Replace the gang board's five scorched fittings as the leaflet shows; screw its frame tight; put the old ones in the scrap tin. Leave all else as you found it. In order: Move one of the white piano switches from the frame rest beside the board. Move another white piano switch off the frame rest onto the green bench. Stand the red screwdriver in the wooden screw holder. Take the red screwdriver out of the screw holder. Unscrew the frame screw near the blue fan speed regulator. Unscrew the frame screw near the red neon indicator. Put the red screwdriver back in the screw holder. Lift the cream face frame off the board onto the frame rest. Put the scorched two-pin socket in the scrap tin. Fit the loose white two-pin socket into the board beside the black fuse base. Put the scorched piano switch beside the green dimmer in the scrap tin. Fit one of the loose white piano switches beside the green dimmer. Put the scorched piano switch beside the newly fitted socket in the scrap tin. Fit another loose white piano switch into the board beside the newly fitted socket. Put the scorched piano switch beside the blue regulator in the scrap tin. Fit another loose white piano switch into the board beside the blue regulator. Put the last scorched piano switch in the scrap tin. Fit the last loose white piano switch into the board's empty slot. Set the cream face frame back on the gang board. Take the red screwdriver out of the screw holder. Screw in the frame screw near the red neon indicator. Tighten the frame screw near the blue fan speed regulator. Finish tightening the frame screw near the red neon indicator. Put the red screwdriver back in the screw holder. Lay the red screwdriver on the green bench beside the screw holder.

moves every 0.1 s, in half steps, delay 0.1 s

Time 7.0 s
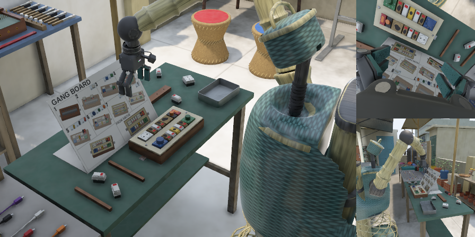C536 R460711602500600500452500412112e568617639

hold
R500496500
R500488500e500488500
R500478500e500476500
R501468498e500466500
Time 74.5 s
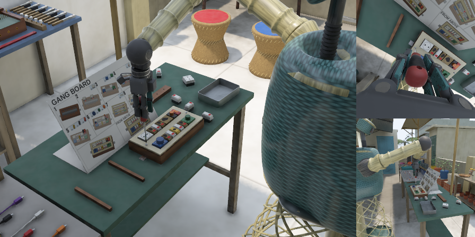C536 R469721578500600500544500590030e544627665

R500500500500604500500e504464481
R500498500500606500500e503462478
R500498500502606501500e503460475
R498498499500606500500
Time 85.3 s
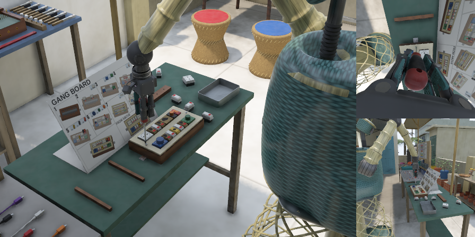C536 R469722579500600500448500586029e547573582

R502512501
hold
hold
R500508500
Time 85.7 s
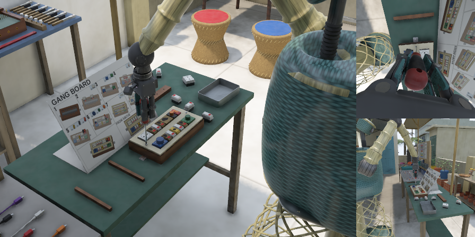C536 R470724579499600500448500585029e546573582

R500508500501496498500
R499508502500462500500e493508537
R496508502500418500500e493512576
R494506505498394499500e492518597
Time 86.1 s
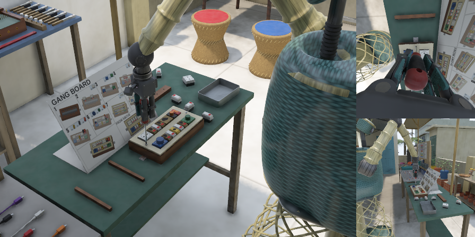C536 R469724579500600501439499579029e546573585

R494506505497388498500e494524606
R494506501496388499500e495530604
R497506498497388500500e494534599
R497506498498388499500
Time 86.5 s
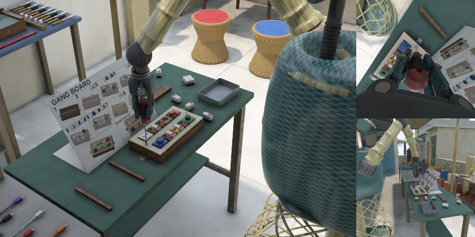C536 R468724580500600501401500511029e546577604

R497506498497386498500e493546600
R500506497497386498500e495552601
R501506498498388499500e495554594
R501504498500388497500
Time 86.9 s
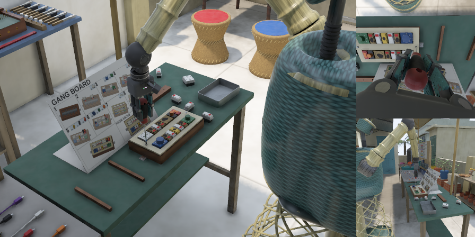C536 R467724579499600501426500433029e545585623

R501504498500388497500e492558577
R503504500500388497500
R504504501500388497500e493560569
R503504502501386498500
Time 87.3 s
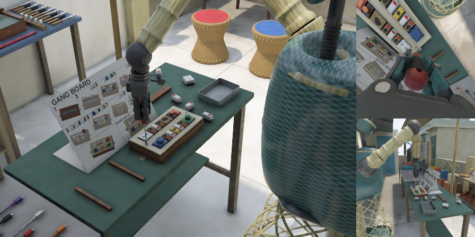C536 R467724579499600500500500400029e545596639

R500504503501386498500e494558554
R500504503503388500500e494556547
R500504503503388500500
R500504503502390501500e496548537
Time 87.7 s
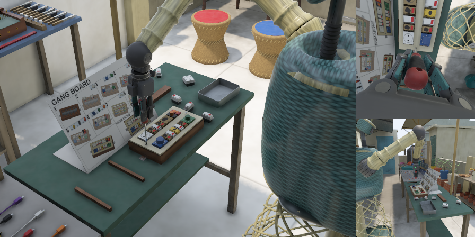C536 R468724578500600499574500433029e544608652

R502504501502392501500
R502502501502392501500e496544529
R500502500503392500500
R500502500501394498500e496544527
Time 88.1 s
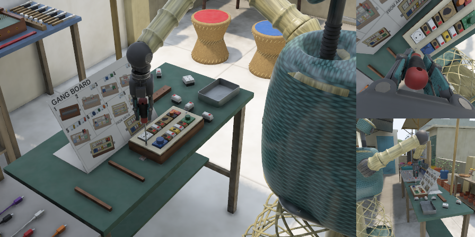C536 R468724579499600499600501508029e544617659

R500502500501394498500
R502502501500394500500e498540523
R502502501500394500500
R502502501501394498500e497536518
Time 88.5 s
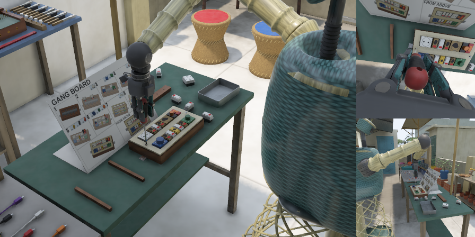C536 R468724578500600499564501577029e543626664

R502502501501394498500
R503502502503394500500e496532512
R504502501503394500500
R503500502503406500500e495526507
